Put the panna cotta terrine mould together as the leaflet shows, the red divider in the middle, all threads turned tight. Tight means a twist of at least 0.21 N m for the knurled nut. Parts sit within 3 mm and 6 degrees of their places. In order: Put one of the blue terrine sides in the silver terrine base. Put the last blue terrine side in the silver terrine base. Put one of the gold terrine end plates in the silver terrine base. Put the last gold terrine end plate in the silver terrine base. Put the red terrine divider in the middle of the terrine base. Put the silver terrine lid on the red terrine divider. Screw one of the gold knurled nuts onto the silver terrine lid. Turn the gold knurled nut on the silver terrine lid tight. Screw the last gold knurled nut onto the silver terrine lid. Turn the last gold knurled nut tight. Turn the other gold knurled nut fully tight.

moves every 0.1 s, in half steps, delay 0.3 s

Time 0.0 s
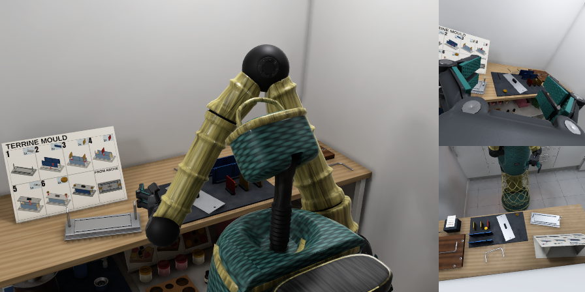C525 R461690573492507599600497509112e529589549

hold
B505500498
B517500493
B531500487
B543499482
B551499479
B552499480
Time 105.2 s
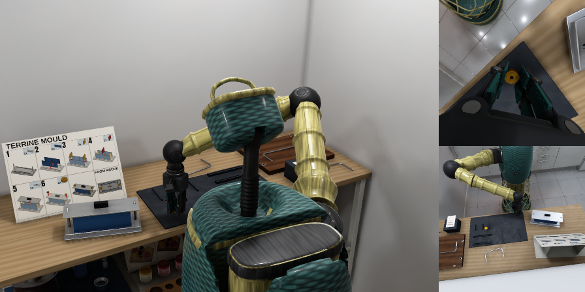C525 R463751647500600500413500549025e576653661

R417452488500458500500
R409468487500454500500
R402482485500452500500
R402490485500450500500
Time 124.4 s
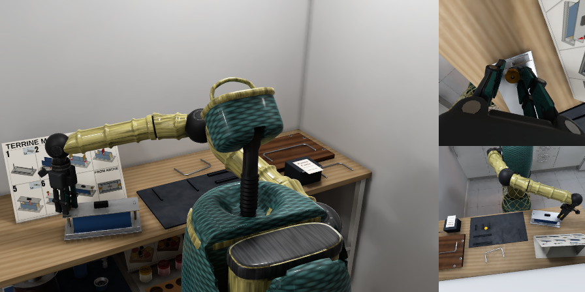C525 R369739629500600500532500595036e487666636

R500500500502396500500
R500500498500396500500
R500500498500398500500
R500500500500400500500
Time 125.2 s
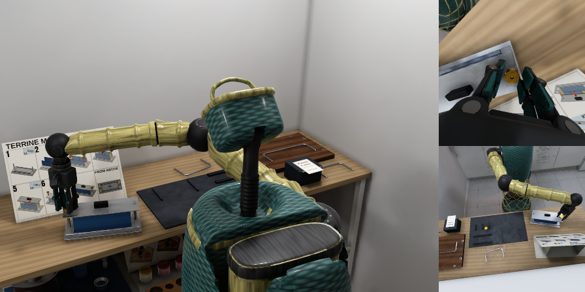C525 R369739630500600500405500531036e488676640

R500500498500402500500
R500500500500406500500
R500500500500414500500
R500500500500426500500
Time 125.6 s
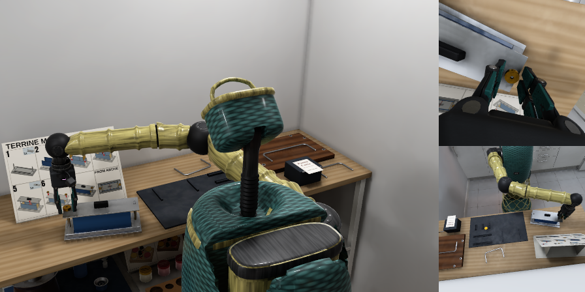C525 R369739629500600500410500457036e488679641

R500500500502438502500
R500498500502460502500
R502498500500484500500
hold
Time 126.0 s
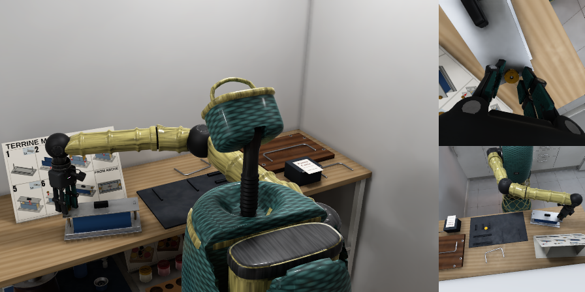C525 R369739629500600499455500411036e488682641

hold
R500500498500502500481
hold
R500500500500500500500
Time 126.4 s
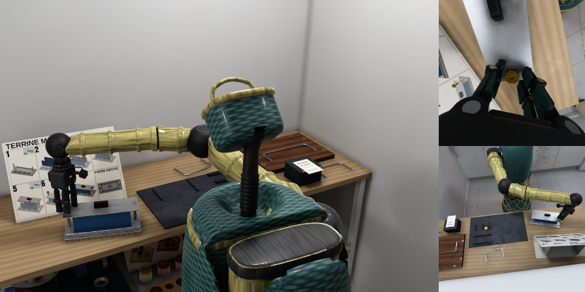C525 R369739630500600500472500404036e488682642

hold
hold
R500500500500510500500
R500500500500526500500
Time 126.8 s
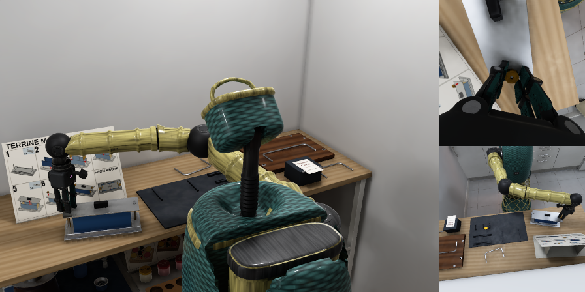C525 R369739629500600500472500404025e488682642

R500500498500550500500
R500500498500572500500
R500500500500586500500e499476494
R500500500498594500500
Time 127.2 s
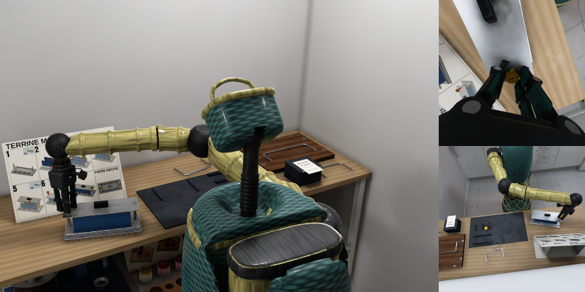C525 R369739629500600500458500409024e488682642

R500500500498598500500
R500500500500598500500
R500500500500600500500
R500500500500602500500
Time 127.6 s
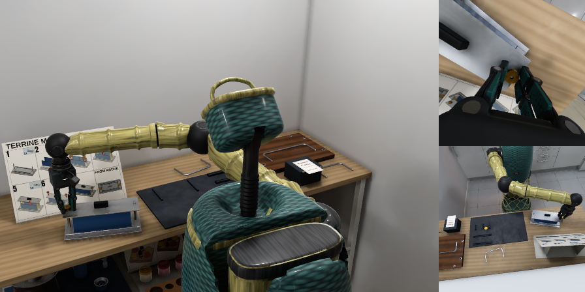C525 R369739629500600500410500456024e488678641

R500500500500602500500e498476492
R500500500500602500500
R502500500500604500500
R502500500500604500500
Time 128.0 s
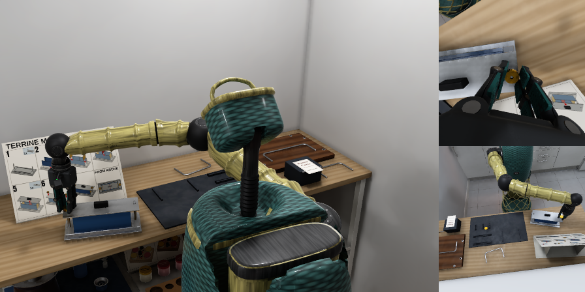C525 R369739629500600500405500531024e488675640

R502500500500604498500
R502502500498602498500
R502502500500602500500e497472486
R502502498500604500500
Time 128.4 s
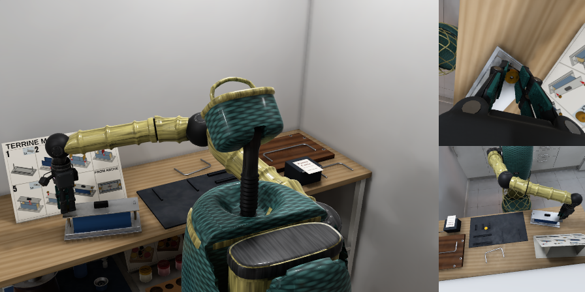C525 R368739629500600500456500590024e488669638

R502502498500604498500
R502502498500602498500
R502502498500602498500
R502502498500604500500
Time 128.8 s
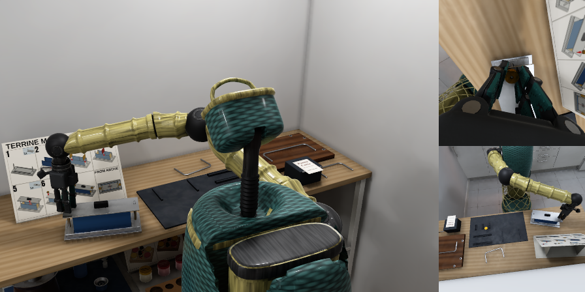C525 R368739630499600500533500594024e487664635

R502502498500604500500
R502502498500604498500e492468475
R502502498500606498500
R502502498500608498500
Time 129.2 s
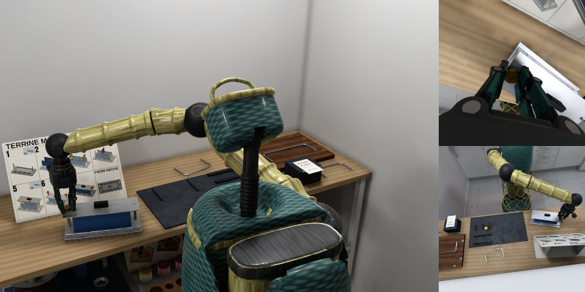C525 R368739630499600500591500542024e487659632

R502502498500608498500
R502502498500600498500e491478477
R502502498500590498500
R502502498500576498500
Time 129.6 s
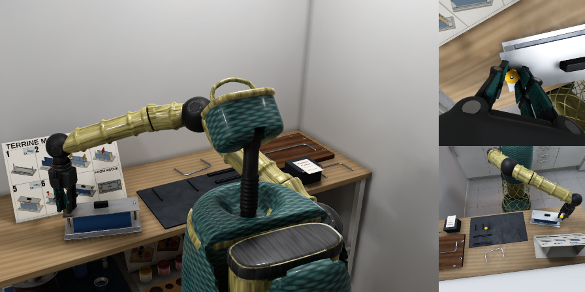C525 R369739630499600500593501462024e485652627

R500502498500564498500
R500502498500544498500
hold
hold
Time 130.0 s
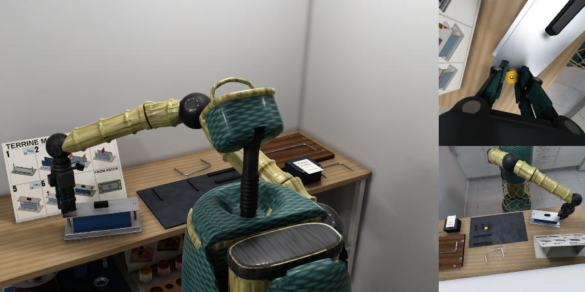C525 R369739630499600500551500414024e484647622

R502502498500498500511
R502502498500484500500
R502502498500466500500
R500500500500442500500
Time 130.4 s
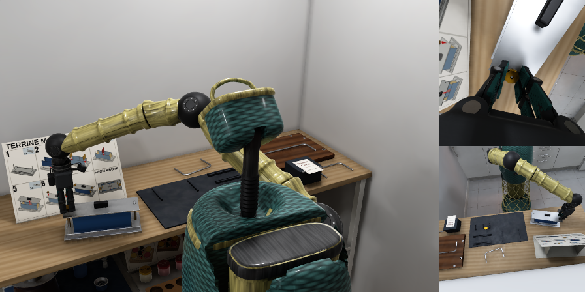C525 R369739630500600500538500408024e483645620

R500500500500422500500
R500500500500406500500
R500500500500396500500
R500498500500394500500
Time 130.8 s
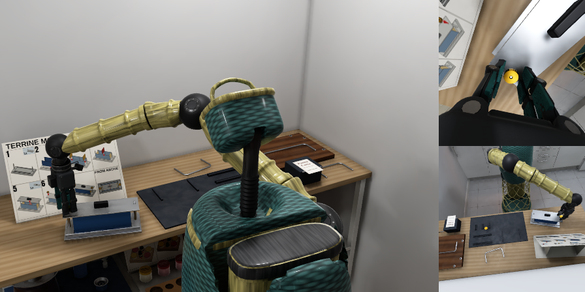C525 R369740629500600500567500426036e484647623

R500500500500396500500
R500500500500398500500
R500500500500398500500
R500500500500398500500
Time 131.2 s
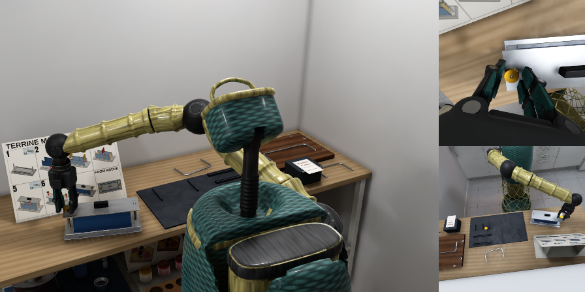C525 R369740629500600500600500495036e486654629

R500500500500396502500
R500500498500396502500
R500500500500398500500e504534518
R500500500500398500500
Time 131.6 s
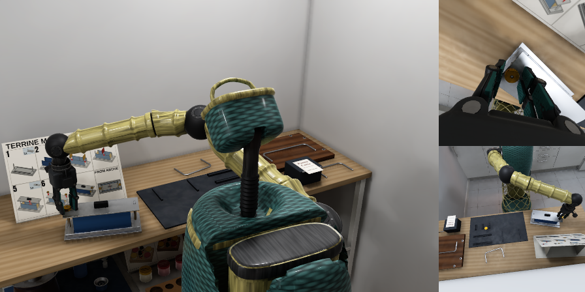C525 R369740629500600500574500567036e487661633

R500500500500396500500
R500500498502396500500
R500500498500398500500
R500500500500398500500
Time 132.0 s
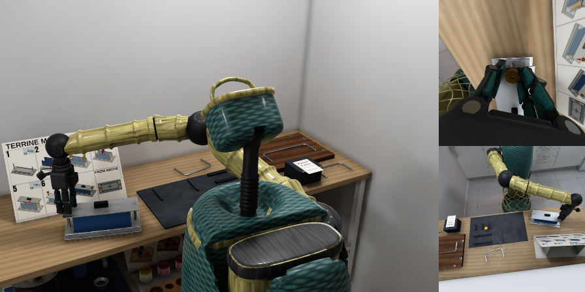C525 R369740629500600500503500600036e488668637

R500500502500398500500
R500500498500398500500
R500500498500400500500
R500500500500400500500
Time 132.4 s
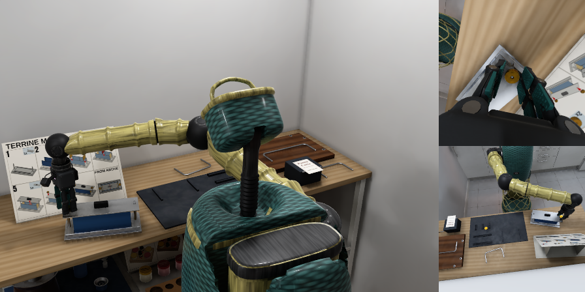C525 R369740629500600500431500572036e488673639

R500500500500402500500
R500500500500402502500
R500500500500402502500
R502500500502402500500
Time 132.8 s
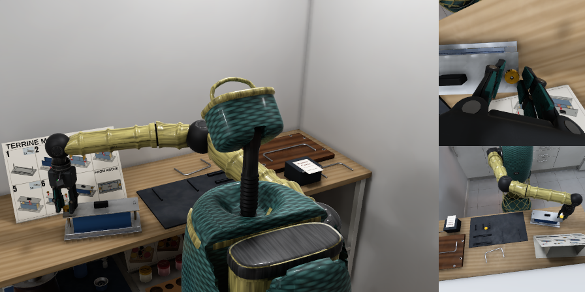C525 R369740629500600500400500503036e488677640

R500500500502406500500
R500500498500414500500
R500500500500426500500
R500500500500438500500
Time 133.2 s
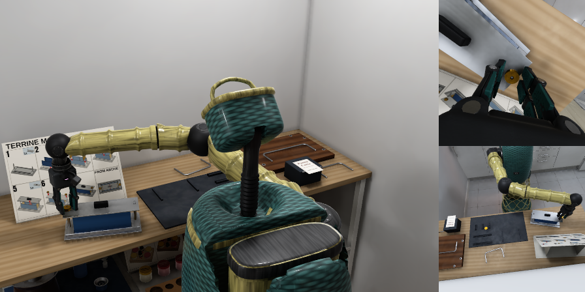C525 R369740629500600500425500434036e488680641

R500500500500460500500
R500500500500484500500
hold
hold
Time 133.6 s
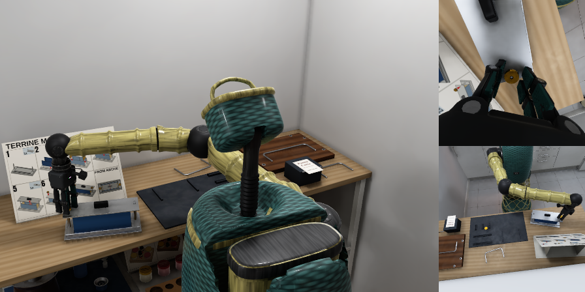C525 R369740629500600500468500405036e488683642

R500498498500502500481
hold
hold
hold
R500500500500504500500
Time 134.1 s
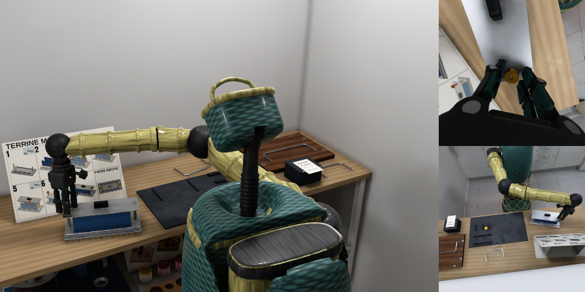C525 R369740629500600500471500404032e488683642

R500500500500518500500
R500498500500536500500
R500498500500560500500
R500498500500580500500e501478496
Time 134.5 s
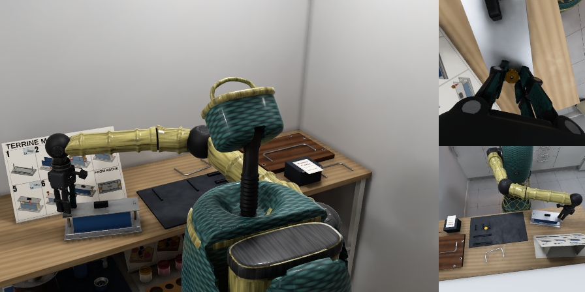C525 R369740629500600500470500405025e488683642

R502498500500592500500
R502498500500596500500e499474494
R502498500500598500500
R502498500500600500500
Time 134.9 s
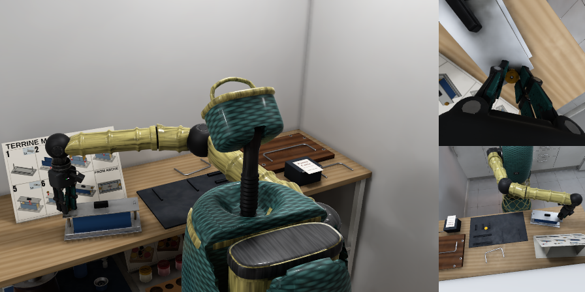C525 R369740629500600500433500426025e488680641

R502498500500600500500
R502500500500602500500
R502500500500602498500
R502500500500602498500
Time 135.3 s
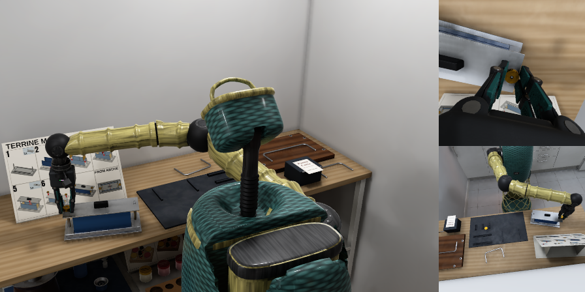C525 R369740629500600500400500493025e488675640

R502500500500604500500
R502500500500604500500
R502500500500602498500
R502500500500602498500e497472486
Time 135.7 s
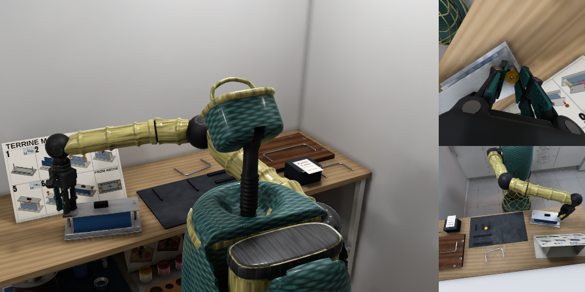C525 R368740629500600500424500565025e488671638

R502500498500604500500
R502500498500604500500
R502500500500602500500
R502500500500602498500
